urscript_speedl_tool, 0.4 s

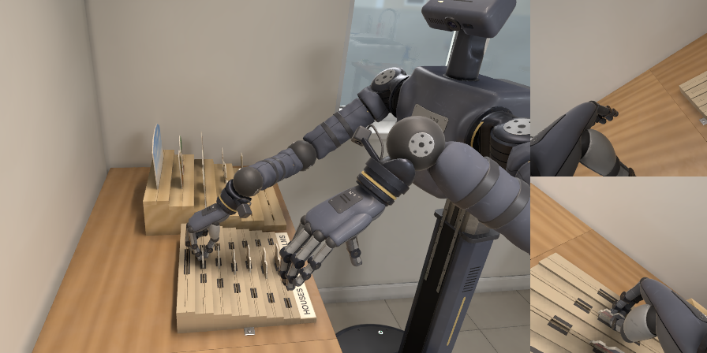R -124 644 834, -4 100 -6, -99 -4 -16, 0, tips 15 39 124, 23 52 126, 6 52 125, -10 43 55, -22 42 51. L 106 386 485, 0 100 0, 95 0 31, 96, tips 15 12 123, 21 -106 124, 4 -106 125, -13 -107 122, -28 -104 102. Base. Camera 1549, 2 45 89, 100 -6 0

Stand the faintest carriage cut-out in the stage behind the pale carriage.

speedl(in_tool([-0.002, -0.001, 0.019, 0.00, 0.00, 0.00]), a=5) # right
rq_move(255) # right
set_thumb([0.000, 0.000, 0.000]) # right
set_index([0.000, 0.000, 0.000]) # right
set_middle([0.000, 0.000, 0.000]) # right
set_ring([0.000, 0.000, 0.000]) # right
set_little([0.000, 0.000, 0.000]) # right
speedl(in_tool([0.000, 0.000, 0.000, 0.00, 0.00, 0.00]), a=5) # left
rq_move(0) # left
set_thumb([0.000, 0.000, 0.000]) # left
set_index([0.000, 0.000, 0.000]) # left
set_middle([0.000, 0.000, 0.000]) # left
set_ring([0.000, 0.000, 0.000]) # left
set_little([0.000, 0.000, 0.000]) # left
set_base([0.000, 0.000, 0.000])
